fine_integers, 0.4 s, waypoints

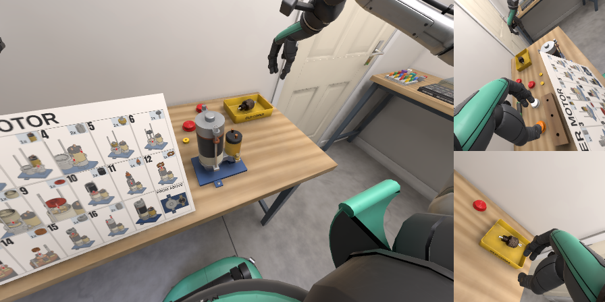R 535 -390 241, 1 -8 -100, 100 0 1, 31, tips 15 24 124, 23 69 126, 7 69 125, -10 40 66, -21 39 60. L 494 212 338, 1 0 -100, -18 98 0, 41, tips 15 -19 124, 24 -75 126, 6 -75 126, -10 -40 66, -21 -39 59. Base. Camera 136 -33 421, 60 -30 -75, -39 -92 5
53514,-38951,24095,21798,21700,-826,3051,1517,2384,12449,2325,6930,12550,659,6939,12538,-1004,4017,6612,-2117,3949,5969,49446,21230,33758,-2877,31180,15,4107,1502,-1895,12423,2369,-7501,12560,624,-7503,12555,-981,-4042,6621,-2097,-3916,5924,0,0,0

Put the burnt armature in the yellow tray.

51420,-40020,25300,22225,22123,-38,3060,1576,2403,12463,2324,6946,12554,661,6934,12541,-1013,3988,6625,-2091,3948,5988,49467,21223,33801,-2784,31179,84,4194,1500,-1871,12422,2359,-7526,12557,621,-7531,12550,-987,-4060,6626,-2151,-3949,5887,24,28,3
